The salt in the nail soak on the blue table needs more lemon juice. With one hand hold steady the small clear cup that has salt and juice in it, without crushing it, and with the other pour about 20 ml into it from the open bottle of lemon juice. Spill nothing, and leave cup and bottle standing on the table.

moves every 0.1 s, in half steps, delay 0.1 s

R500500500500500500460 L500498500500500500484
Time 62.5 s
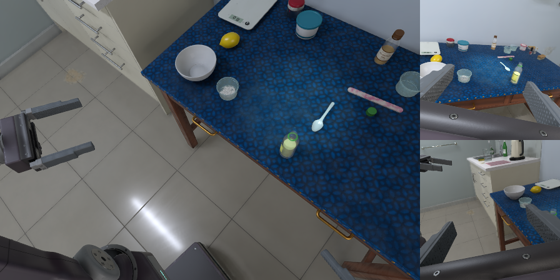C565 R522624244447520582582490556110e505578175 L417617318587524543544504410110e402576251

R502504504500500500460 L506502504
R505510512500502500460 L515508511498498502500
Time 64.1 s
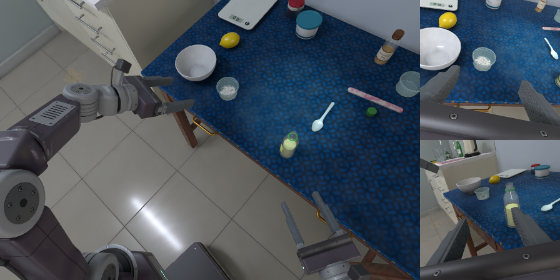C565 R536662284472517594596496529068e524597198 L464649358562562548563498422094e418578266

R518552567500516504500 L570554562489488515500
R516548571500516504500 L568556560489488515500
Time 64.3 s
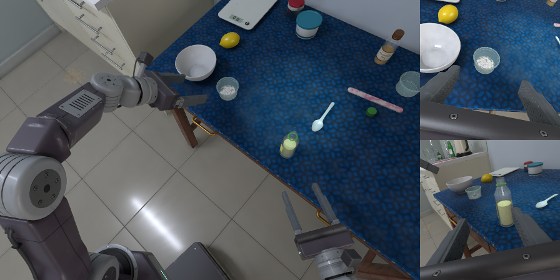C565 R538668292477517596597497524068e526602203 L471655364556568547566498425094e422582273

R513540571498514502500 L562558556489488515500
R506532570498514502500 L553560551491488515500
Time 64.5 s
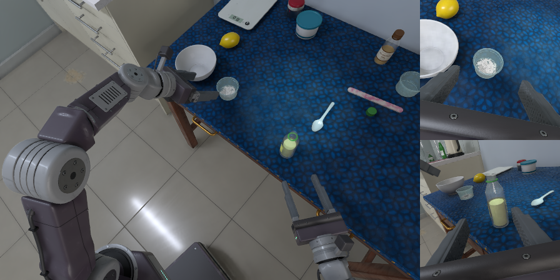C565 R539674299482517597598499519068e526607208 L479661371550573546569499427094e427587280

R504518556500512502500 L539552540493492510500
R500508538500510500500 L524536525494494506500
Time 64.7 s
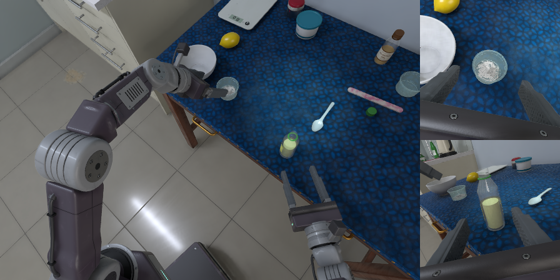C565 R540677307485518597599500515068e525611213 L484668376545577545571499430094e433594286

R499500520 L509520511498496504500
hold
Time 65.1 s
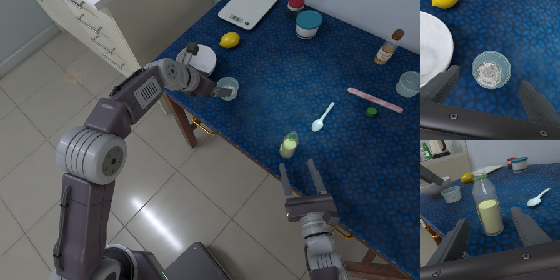C565 R540678311489518598599500512068e523613216 L486672378542579544573500431094e436599291

hold
L500498498
R500496496 L500496496
hold
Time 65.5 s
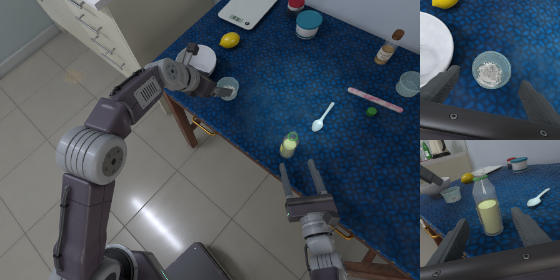C565 R540678311489518598599500512068e523613216 L486672379542579545573500431094e436599291

hold
hold
R499498508 L504504502
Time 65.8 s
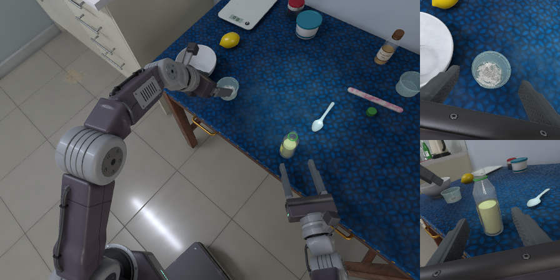C565 R540677310489518598599500512068e523613216 L486671378542579545573500431094e436599290

R497498518 L510512505
R494500536 L519526513
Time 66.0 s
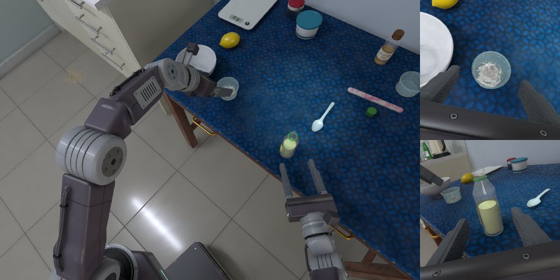C565 R540677311489518598599500512068e523613216 L486672379542579545573500431094e436600291

R491502555 L525540520
R490506567 L530550526
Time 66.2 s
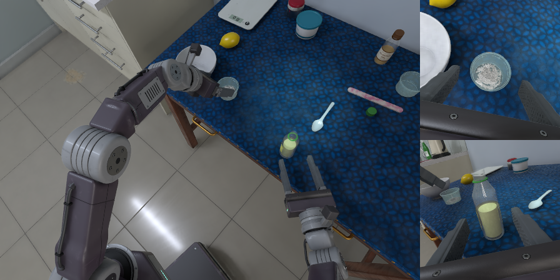C565 R539677315489518598599500512068e522615218 L488675380542579545573500431094e438602292

R490508569502500500497 L530550526500500500497
R492506557502500500496 L521540521
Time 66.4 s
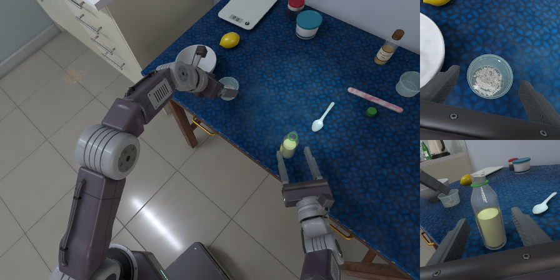C565 R538678322488518598599500512068e520619221 L491680383542579544573500431094e440608296

R494504538 L515526513
R495502520500502500497 L508512505502500498497
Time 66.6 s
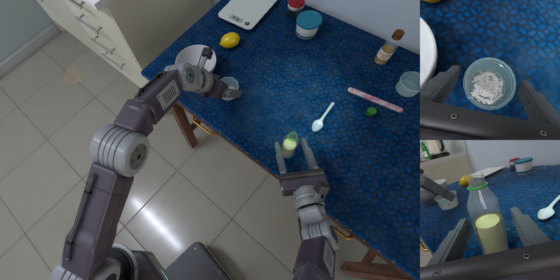C565 R538679329488517598599500512064e519623224 L494685386542579544573500431091e442614298

R499500508 L504504502
R498500500500500500497
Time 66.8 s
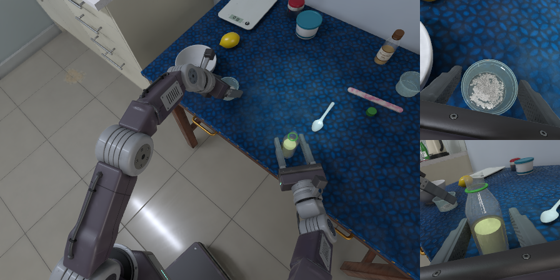C565 R537680332488517598599500512061e518625225 L495687387542579544572500431088e442616299

R500498498
R500498498500500500497
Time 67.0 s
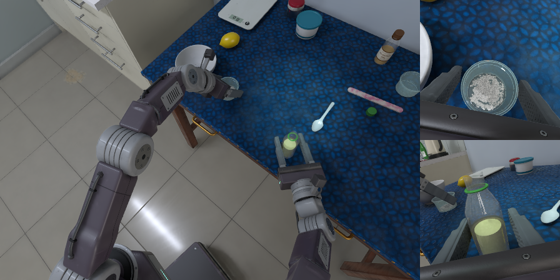C565 R537680332489517598599500512058e518625226 L495687387543579544573500431088e442617299

L500498498500500500497
R500496498500500500497 L500498498500500500496
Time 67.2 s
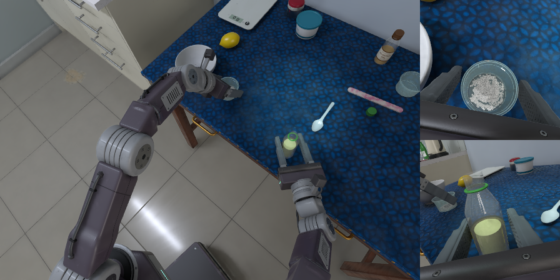C565 R537680332488518598599500512055e518625225 L495687387543579544573500431088e442617299

hold
R500498496500500500497 L500496496500500500497
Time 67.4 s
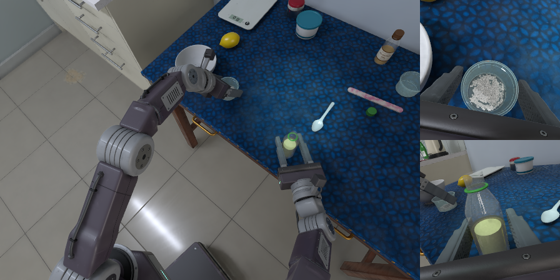C565 R537680332488518598599500512052e518625226 L495687387543579544573500431084e443617300

hold
R500498498502500500497 L500496496502500500497
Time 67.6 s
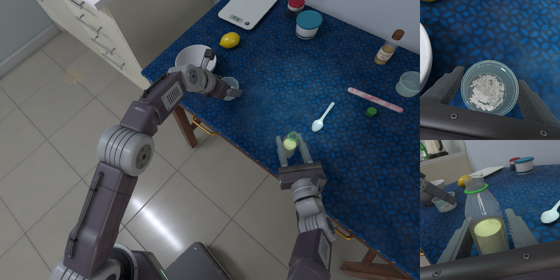C565 R537680332488518598599500512049e518625225 L495687387543579544573500431081e443617299

L500498498
R500498498500500500497 L500498498500500500497
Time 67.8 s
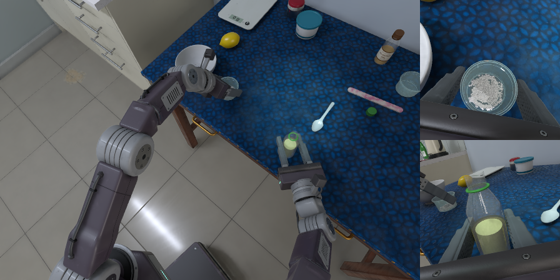C565 R537680332489517598599500512046e518625225 L495687387543579545573500431078e443617299

hold
hold
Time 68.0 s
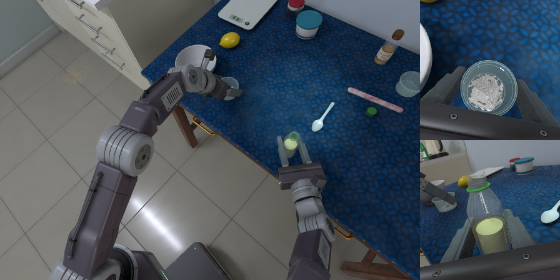C565 R537680332489517598599500512043e518626226 L495687387543579545573500431077e443617299

hold
hold
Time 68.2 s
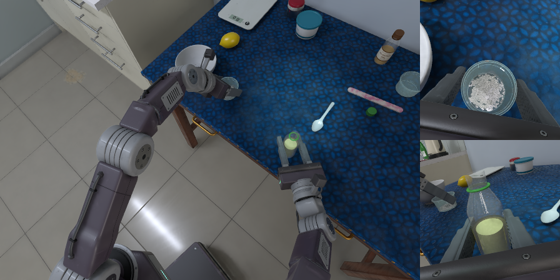C565 R537680332489518598599500512043e518626226 L495687387543579544573500431076e443617299

hold
hold
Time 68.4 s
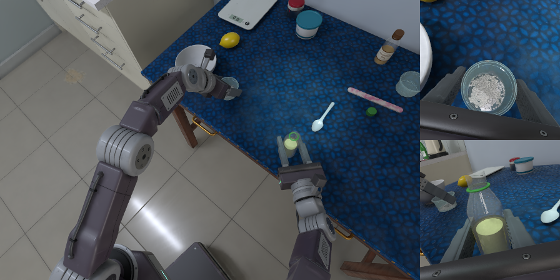C565 R537680332489518598599500512043e518626226 L495687387543579544573500431076e443617299

hold
hold
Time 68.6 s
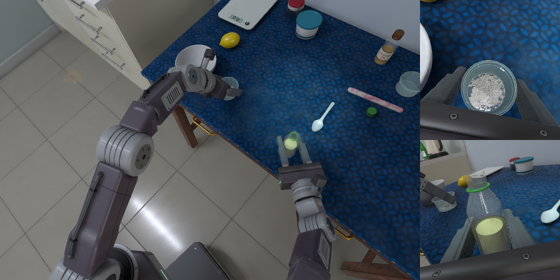C565 R537680332489518598599500512043e518626226 L495687387543579544573500431076e443617299

hold
hold
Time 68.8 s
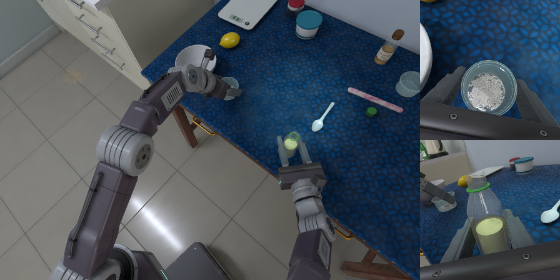C565 R537680332489518598599500512043e518626226 L495687387543579544573500431076e443617299

L500494496
L501488492
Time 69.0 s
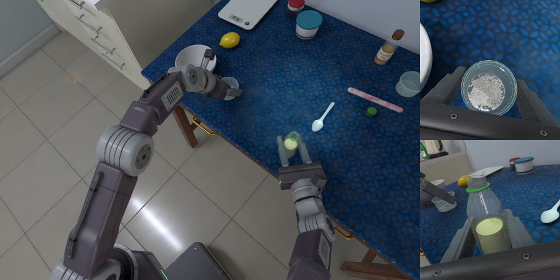C565 R537680332489518598599500512043e518626226 L495687387543579544573500431076e443617299

L510482473500508500500
L519480453500520500500
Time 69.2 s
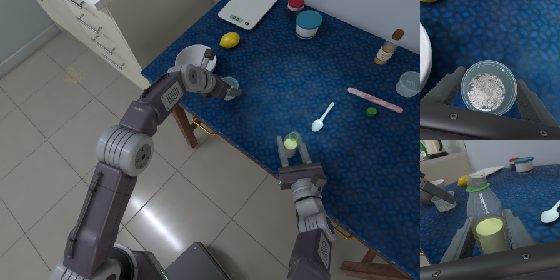C565 R537680332489518598599500512043e518626226 L495686387543579544573500431076e443616299

L524482440500530500500
L526488438500534500500
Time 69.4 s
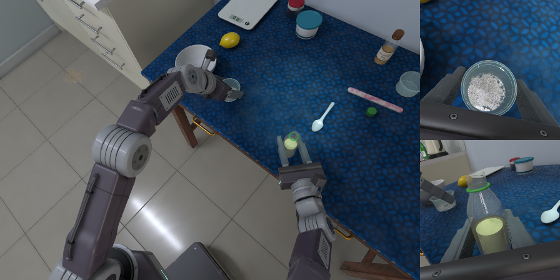C565 R537680332488518598599500512043e518626226 L497685382545579542568500427076e442613297

L528494436500536500500
L526496436500538500500
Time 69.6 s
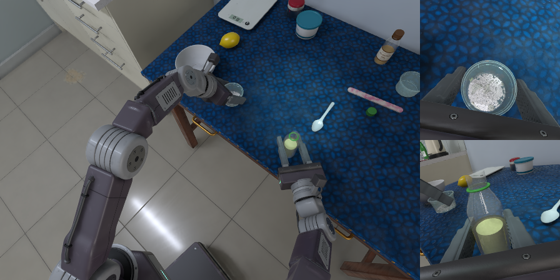C565 R537680332488517598599500512043e518626226 L500684376550579536559500419076e442609296

L526498434500538500500
L524498434500538498500
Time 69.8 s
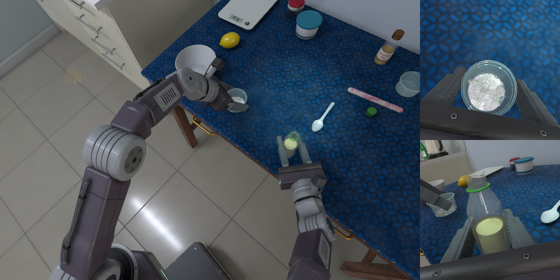C565 R537680332488517598599500512043e518626226 L503684369554579529547500412076e442608294

L524500434498538498500
L524504436498536500500
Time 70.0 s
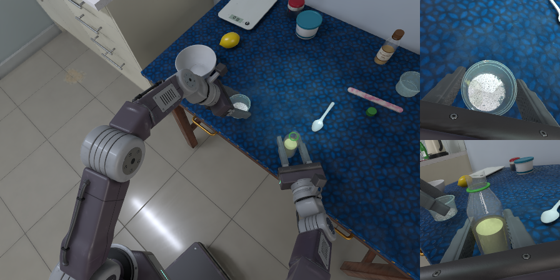C565 R537680332488517598599500512043e518626226 L506684363558579522535500406076e442606294

L522510440500530500500
L519514449500522500500
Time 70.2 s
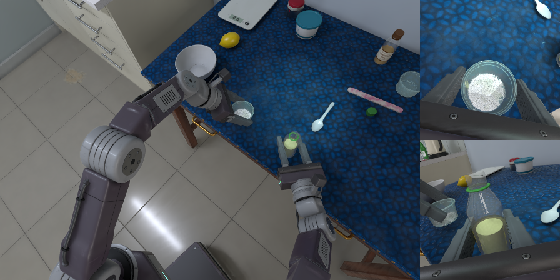C565 R537680332488518598599500512043e518626226 L508684356560579513522500402076e442606293

L512512467500512500500
L503508486
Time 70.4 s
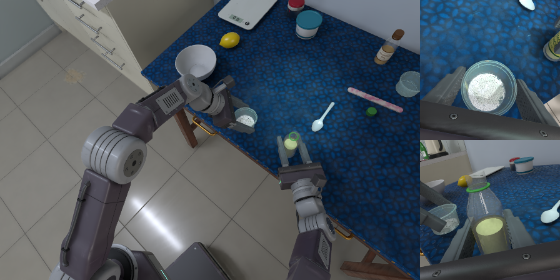C565 R537680332488518598599500512043e518626226 L510686351561579509514500401076e443606293

L500504496
hold
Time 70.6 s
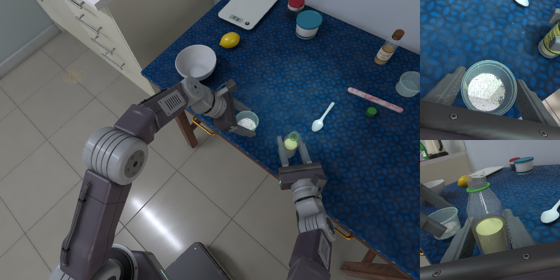C565 R537680332488517598599500512043e518626226 L511687349561579507512500401076e444606292

hold
hold
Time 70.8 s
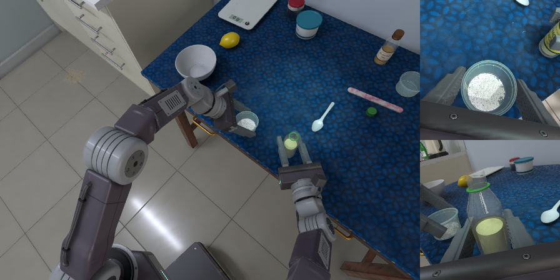C565 R537680332489518598599500512043e518626226 L511687349561579507512500401076e444606293

hold
hold
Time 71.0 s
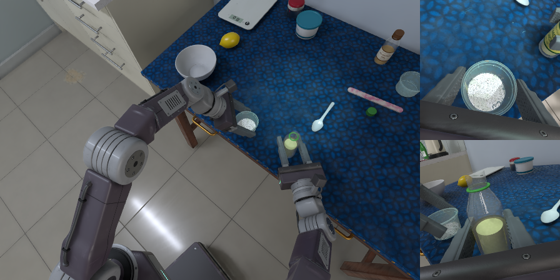C565 R537680332489518598599500512043e518626226 L511687349561579507512500401076e444606293

R500492496500500500497
R500486498500500498500
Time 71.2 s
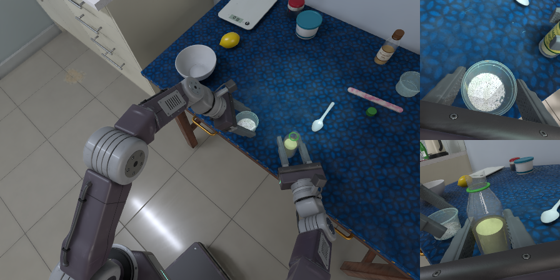C565 R537680332489518598599500512043e518626226 L511687349561579507512500401076e444606293

R500472498499502490500
R500462498501502480500
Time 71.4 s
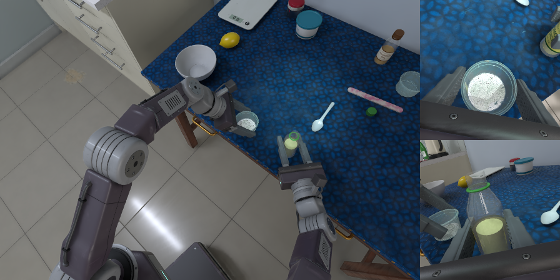C565 R537679332489518598599500512043e518625225 L511687349561579507512500401076e444606293

R502458500500502470500
R504462506498502464497
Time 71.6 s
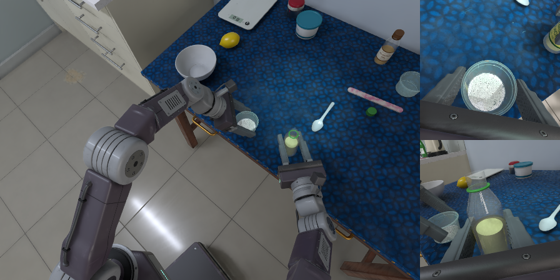C565 R537675332491518598599493511043e517621225 L511687349561579507512500401076e444606293

R505466512498502462500
R503472516500502462500
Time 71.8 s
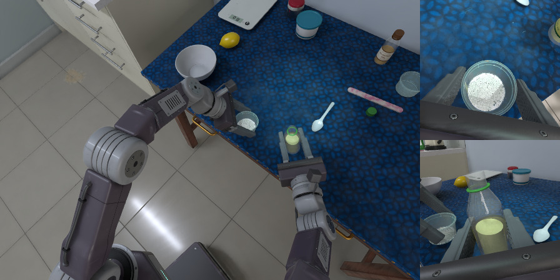C565 R538671333494520598597480510043e515617224 L511687349561579507512500401076e444606293

R505484522500500462500
R508494528500500462500
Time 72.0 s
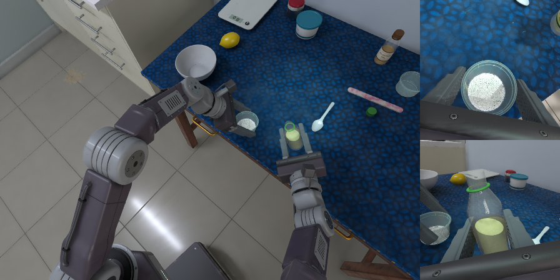C565 R538669335497521598594467510042e514616224 L511687349561579507512500401076e444606293

R506504530500500462500
R504510530498500462500
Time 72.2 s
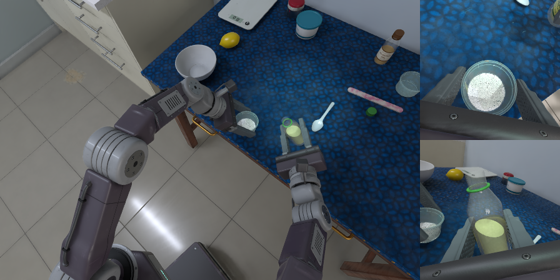C565 R539668338500522598588454510042e513617225 L511687349561579507512500401076e444606293

R500514528496500462500
R494516526496498464500
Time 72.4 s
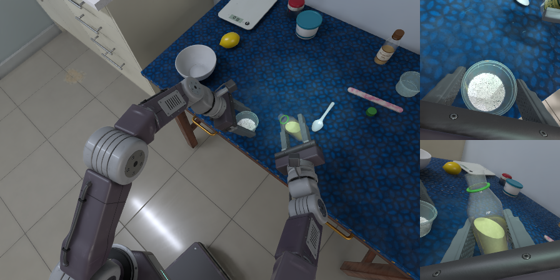C565 R540669341503523597581442511042e512620227 L511687349561579507512500401076e444606293

R490518525496498464500
R486518525494498462500
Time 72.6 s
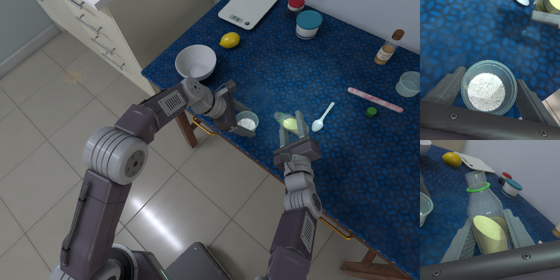C565 R539671345505524597572432513042e511622229 L511687350561579507512500401076e444606293

R481518523492496462500
R477518521492494464500
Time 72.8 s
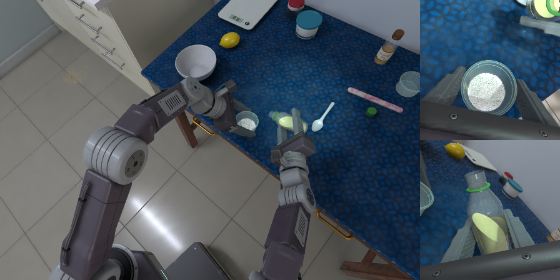C565 R538673347507525597565425514042e509625231 L511687350561579507512500401076e444606293

R477518517492494464500
R475520518490494465500
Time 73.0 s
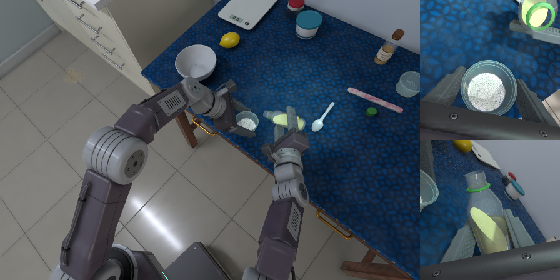C565 R536676350509527596551416519042e507628232 L511687350561579507512500401076e444606293

R475518516492496468500
R475516514492496474500
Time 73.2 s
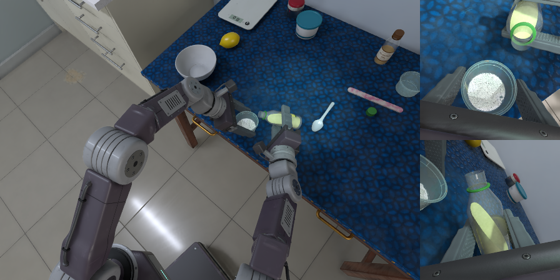C565 R533678352511529595539411523042e505630234 L511687350561579507512500401076e444606293

R483510509497496486500
R488504503500498494500
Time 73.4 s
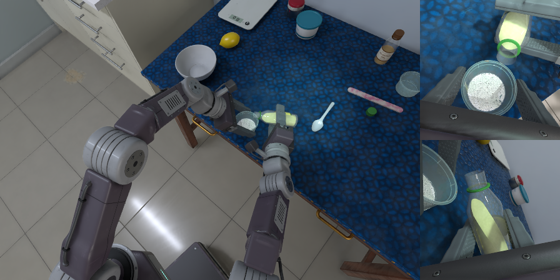C565 R530680354512531594530408526042e503632235 L511687350561579507512500401076e444606292

R496500498
hold
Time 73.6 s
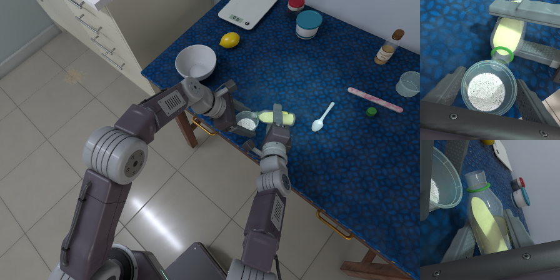C565 R529681355512531594527408527042e502633235 L511687350561579507512500401076e444606293

hold
hold
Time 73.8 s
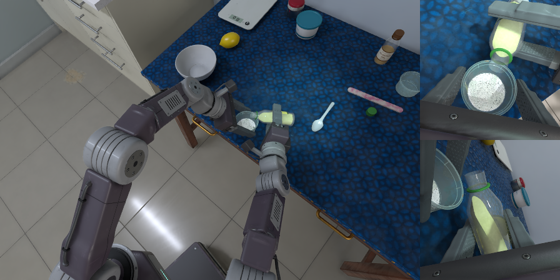C565 R529681355512531594527408527042e502634235 L511687350561579507512500401076e444606293

hold
hold
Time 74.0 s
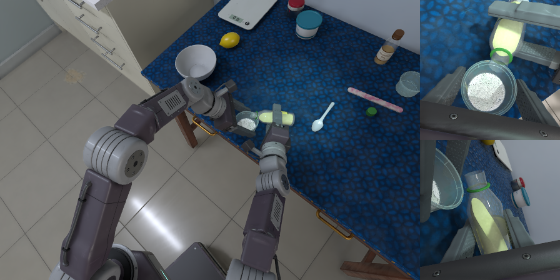C565 R529681355512531594527408527042e502634235 L511687350561579507512500401076e444606293

R498496496
hold
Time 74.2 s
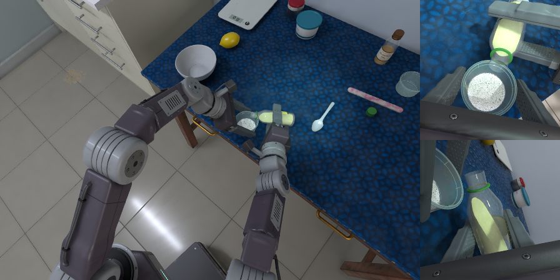C565 R529681355512531594527408527042e502634235 L511687350561579507512500401076e444606293

hold
R500498496
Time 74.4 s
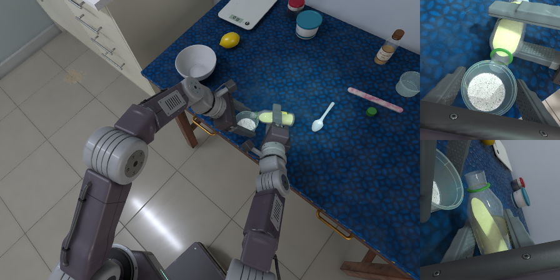C565 R529681355512531594527408527042e502633235 L511687350561579507512500401076e444606293

hold
hold
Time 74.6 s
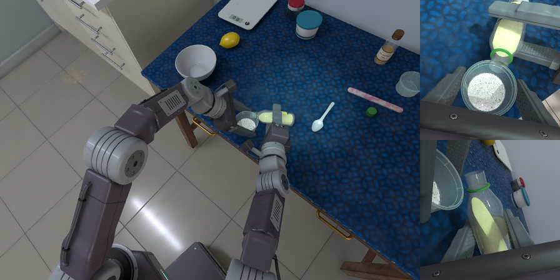C565 R529681355512531594527408527042e502633235 L511687350561579507512500401076e444606293

hold
hold
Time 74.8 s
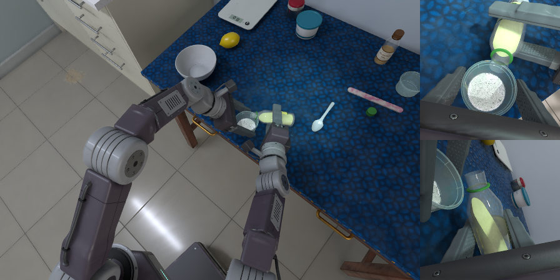C565 R529681355512531594527408527042e502633235 L511687350561579507512500401076e444606293

hold
hold
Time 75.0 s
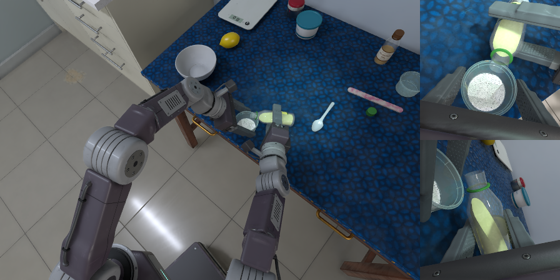C565 R529681355512531594527408527042e502633235 L511687350561579507512500401076e444606293

R500496498500498494500
R500496498499496488500
